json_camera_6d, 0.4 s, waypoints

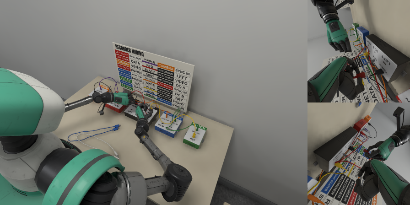R -25 29 1069, 61 -51 61, -79 -42 44, 0, tips 18 36 106, 19 58 107, 6 44 74, -10 40 66, -21 39 60. L -143 -29 1136, 45 -26 85, -87 -35 35, 5, tips 18 -32 107, 19 -59 109, 6 -45 63, -10 -43 56, -22 -42 51. Base. Camera 917, -1 -71 -70
{"right": {"position": [-0.025, 0.029, 1.069], "rotation": [-0.032, 0.753, 0.657, -0.791, -0.421, 0.444], "gripper": 0.000, "thumb": [0.018, 0.036, 0.106], "index": [0.019, 0.058, 0.107], "middle": [0.006, 0.044, 0.074], "ring": [-0.010, 0.040, 0.066], "little": [-0.021, 0.039, 0.060]}, "left": {"position": [-0.143, -0.029, 1.136], "rotation": [-0.207, 0.899, 0.386, -0.866, -0.352, 0.355], "gripper": 0.005, "thumb": [0.018, -0.032, 0.107], "index": [0.019, -0.059, 0.109], "middle": [0.006, -0.045, 0.063], "ring": [-0.010, -0.043, 0.056], "little": [-0.022, -0.042, 0.051]}, "base": [0.000, 0.000, 0.000]}

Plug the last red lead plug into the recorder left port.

{"right": {"position": [-0.025, 0.029, 1.070], "rotation": [-0.037, 0.753, 0.657, -0.792, -0.423, 0.440], "gripper": 0.000, "thumb": [0.018, 0.036, 0.106], "index": [0.019, 0.058, 0.108], "middle": [0.006, 0.044, 0.074], "ring": [-0.010, 0.040, 0.065], "little": [-0.021, 0.039, 0.060]}, "left": {"position": [-0.143, -0.029, 1.136], "rotation": [-0.208, 0.899, 0.385, -0.866, -0.352, 0.354], "gripper": 0.000, "thumb": [0.018, -0.036, 0.104], "index": [0.019, -0.052, 0.105], "middle": [0.006, -0.045, 0.063], "ring": [-0.010, -0.043, 0.056], "little": [-0.022, -0.042, 0.051]}, "base": [0.000, 0.000, 0.000]}
